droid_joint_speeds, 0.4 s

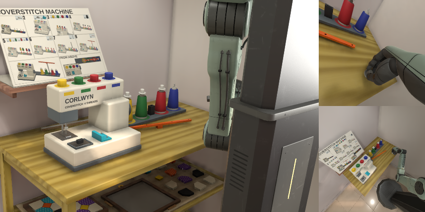R joints 55 13 97 16 -70 -23, 476 -443 25, 9 -6 -99, 84 -54 10, 8, tips 20 41 148, 31 68 150, 8 68 150, -13 49 77. Torso joints 594. Base. Camera -598 759 615, 74 -60 -31, -61 -79 6

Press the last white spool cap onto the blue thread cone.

[0.00, 0.00, 0.00, 0.00, 0.00, 0.00, 1.00, -0.002, 0.000, 0.002, 0.000, -0.002, 0.000, 0.000, 0.000, 0.000, 0.000, 0.000, -0.011, 0.000, 0.000, 0.000, 0.000]
